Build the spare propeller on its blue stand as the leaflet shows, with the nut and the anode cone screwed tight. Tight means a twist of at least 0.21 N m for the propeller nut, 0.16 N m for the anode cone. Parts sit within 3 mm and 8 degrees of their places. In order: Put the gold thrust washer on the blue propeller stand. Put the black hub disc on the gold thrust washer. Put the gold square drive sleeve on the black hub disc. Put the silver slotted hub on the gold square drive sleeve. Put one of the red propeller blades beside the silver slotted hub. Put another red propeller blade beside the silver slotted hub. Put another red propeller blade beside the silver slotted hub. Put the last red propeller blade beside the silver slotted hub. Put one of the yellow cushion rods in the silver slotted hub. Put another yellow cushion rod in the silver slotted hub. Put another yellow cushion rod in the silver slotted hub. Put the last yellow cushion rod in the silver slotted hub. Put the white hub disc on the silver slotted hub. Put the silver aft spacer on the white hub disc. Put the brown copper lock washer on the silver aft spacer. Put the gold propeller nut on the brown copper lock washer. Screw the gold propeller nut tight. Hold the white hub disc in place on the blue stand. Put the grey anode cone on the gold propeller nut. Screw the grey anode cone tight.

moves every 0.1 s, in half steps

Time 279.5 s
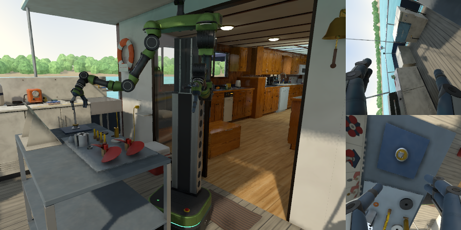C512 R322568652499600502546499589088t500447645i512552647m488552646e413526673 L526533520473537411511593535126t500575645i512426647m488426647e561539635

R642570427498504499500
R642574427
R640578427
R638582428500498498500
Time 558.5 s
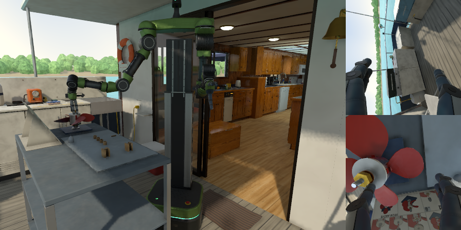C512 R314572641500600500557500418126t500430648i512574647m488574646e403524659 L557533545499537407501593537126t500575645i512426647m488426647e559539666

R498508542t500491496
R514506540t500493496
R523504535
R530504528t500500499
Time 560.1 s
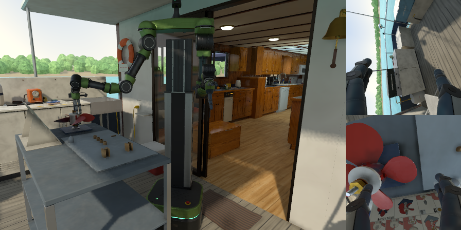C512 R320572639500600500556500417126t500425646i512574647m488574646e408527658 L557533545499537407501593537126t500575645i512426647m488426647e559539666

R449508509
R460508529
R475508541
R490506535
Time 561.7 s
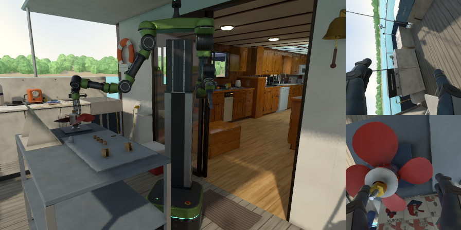C512 R316573650500600500557500418126t500421643i512574647m488574646e407527663 L557533546499537407501593537126t500575645i512426647m488426647e559539666

R540498502t500506503
R546498493t500506503
R547496482t500506503
R537494466t500503501
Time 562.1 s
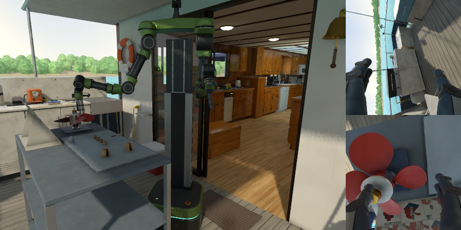C512 R323573649500600500557500418126t500427646i512574647m488574646e412530664 L557533546499537407501593537126t500575645i512426647m488426647e559539666

R517492454t500499500
R495494450t500498499
R478496452
R462498462
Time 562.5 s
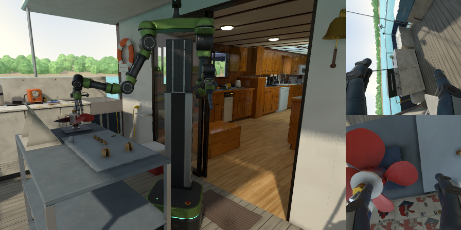C512 R322572641500600500557500418126t500425646i512574647m488574646e411529660 L557533545499537407501593537126t500575645i512426647m488426647e559539666

R452502475
R449504494
R452508512
R464508530
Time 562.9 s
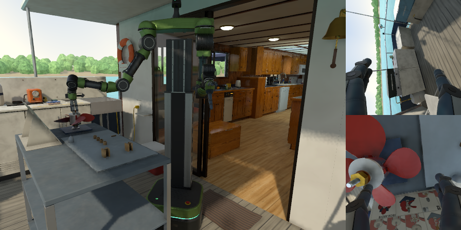C512 R315572639501600500557500418126t500425646i512574647m488574646e404524658 L557533545499537407501593537126t500575645i512426647m488426647e559539666

R479508540
R490506535
hold
hold
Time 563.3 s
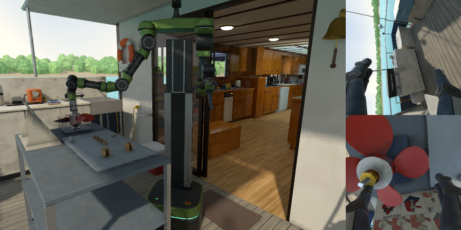C512 R311573644500600500557500418126t500426646i512574647m488574646e402524659 L557533545499537407501593537126t500575645i512426647m488426647e559539666

Rt500498499
hold
hold
R510502514
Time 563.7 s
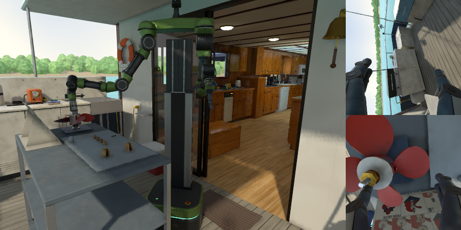C512 R311573644500600500558500418126t500425645i512574647m488574646e402524660 L557533545499537407501593537126t500575645i512426647m488426647e559539666

R515504525
R522506530
R528506530
R533504523500504500500
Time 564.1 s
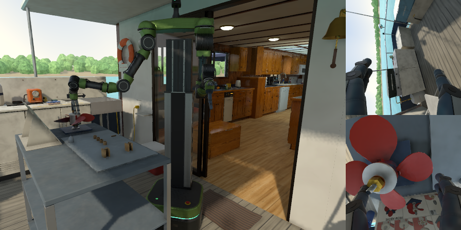C512 R313574649500600500558500418126t500420643i512574647m488574646e404526662 L556533545499537407501593537126t500575645i512426647m488426647e559539666

R535502516t500504503
R537502509t500506503
R540500502t500507504
R546498493t500508504
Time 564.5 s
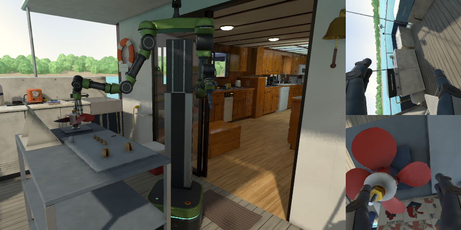C512 R319574650500600500556500417126t500424645i512574647m488574646e409529663 L557533546499537407501593537126t500575645i512426647m488426647e559539666

R547494482t500507503
R537492468
R520492456t500499499
R495494450t500497498
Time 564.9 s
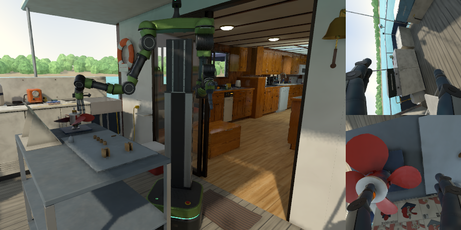C512 R324572646500600500556500417126t500428647i512574647m488574646e413531663 L557533545499537407501593537126t500575645i512426647m488426647e559539666

R478496452
R462500462t500498499
R452502475
R449506494500500500500
